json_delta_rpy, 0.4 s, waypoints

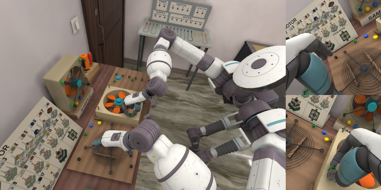R 759 -68 937, 6 12 -99, 94 -35 1, 0, tips 22 44 153, 24 74 154, 9 55 79. L 863 164 1017, 0 0 -100, -94 34 0, 119, tips 22 14 152, 30 -130 154, 6 -130 154. Base. Camera 860 443 1697, -20 -64 -74, -98 17 11

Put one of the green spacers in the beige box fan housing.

{"right": {"position": {"x": 0.0, "y": 0.0, "z": -2.0}, "thumb": {"thumb_x": 1.0, "thumb_y": 7.0, "thumb_z": -2.0}, "index": {"index_x": 1.0, "index_y": -7.0, "index_z": -2.0}, "middle": {"middle_x": 0.0, "middle_y": -0.8, "middle_z": 0.5}}, "left": {"position": {"x": 0.0, "y": 0.0, "z": 0.1}}}
